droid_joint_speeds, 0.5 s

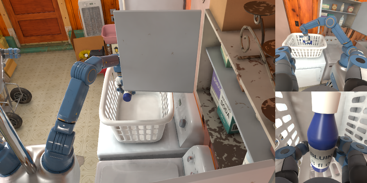R joints 7 35 -28 77 -18 65 80, 459 -485 253, -16 -19 -97, -18 -96 22, 43, tips 0 -32 115, 15 34 117, -15 34 117. L joints 36 15 38 88 50 93 2, 405 101 582, -19 -97 -17, -97 16 18, 115, tips 0 72 116, 15 -71 117, -15 -71 117. Torso joints 337. Camera -751 -571 1332, 74 2 -67, -4 -100 -7

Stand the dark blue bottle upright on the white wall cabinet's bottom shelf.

[-0.36, -0.35, -0.12, 0.36, -0.22, 0.04, 0.35, 0.75, 0.000, 0.000, 0.000, 0.000, 0.000, 0.000, 0.000, 0.000, 0.000, 0.00, 0.00, 0.00, 0.00, 0.00, 0.00, 0.00, 0.00, 0.000, 0.000, 0.000, 0.000, 0.000, 0.000, 0.000, 0.000, 0.000, 0.000]
